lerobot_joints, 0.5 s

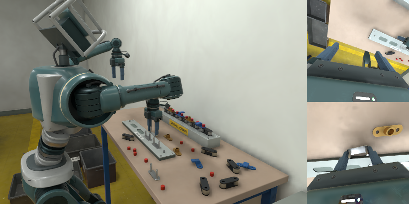R joints 94 8 -107 83 -84 74 -105, 459 23 873, 0 1 -100, -2 -100 -1, 58. L joints 128 64 -104 96 109 -109 32, 421 365 1130, 0 0 -100, 0 -100 0, 110. Torso joints 371. Base. Camera -164 -906 1316, 54 80 -25, 83 -56 0
{"right_j1.pos": 94.1, "right_j2.pos": 7.5, "right_j3.pos": -107.3, "right_j4.pos": 82.9, "right_j5.pos": -83.7, "right_j6.pos": 73.6, "right_j7.pos": -105.2, "right_grip.pos": 53, "left_j1.pos": 128.2, "left_j2.pos": 64.2, "left_j3.pos": -104.3, "left_j4.pos": 95.6, "left_j5.pos": 108.6, "left_j6.pos": -108.6, "left_j7.pos": 32.4, "left_grip.pos": 100, "t1.pos": 370.5, "forward.pos": 0.0, "left.pos": 0.0, "turn_left.pos": 0.0}

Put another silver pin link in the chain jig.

{"right_j1.pos": 95.9, "right_j2.pos": 7.7, "right_j3.pos": -106.0, "right_j4.pos": 83.9, "right_j5.pos": -82.4, "right_j6.pos": 75.3, "right_j7.pos": -104.2, "right_grip.pos": 42, "left_j1.pos": 128.3, "left_j2.pos": 64.3, "left_j3.pos": -104.3, "left_j4.pos": 95.6, "left_j5.pos": 108.6, "left_j6.pos": -108.6, "left_j7.pos": 32.4, "left_grip.pos": 100, "t1.pos": 370.5, "forward.pos": -0.1, "left.pos": 0.0, "turn_left.pos": 0.0}
